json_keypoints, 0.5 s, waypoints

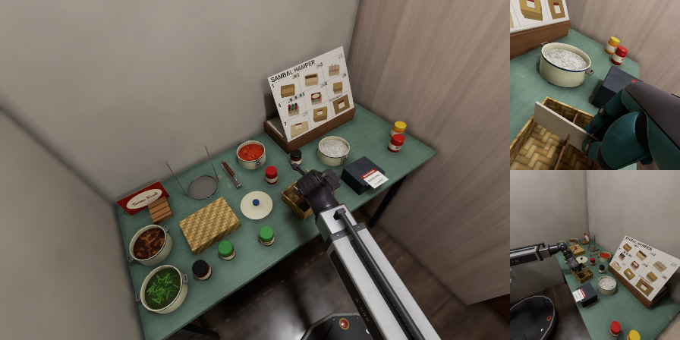R 550 -375 95, 25 -11 -96, -26 -97 5, 0, tips 15 39 122, 24 54 121, 6 53 124, -8 29 69, -17 31 61. Base. Camera 320 120 847, 49 -40 -77, -72 -68 -11
{"arm": {"points": [519.1, -361.1, 209.8, 552.2, -365.1, 94.1, 547.1, -384.4, 95.1], "thumb": [15.2, 39.4, 122.2], "index": [23.6, 54.5, 121.1], "middle": [6.3, 53.0, 123.5], "ring": [-7.7, 29.0, 68.6], "little": [-16.9, 30.7, 60.9]}, "base": [0.0, 0.0, 0.000]}

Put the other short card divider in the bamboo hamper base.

{"arm": {"points": [516.0, -371.1, 206.2, 549.3, -369.4, 90.5, 547.5, -389.3, 91.4], "thumb": [15.4, 47.1, 119.3], "index": [23.2, 52.6, 120.9], "middle": [5.9, 48.8, 121.7], "ring": [-7.9, 29.0, 67.0], "little": [-16.2, 30.8, 61.5]}}
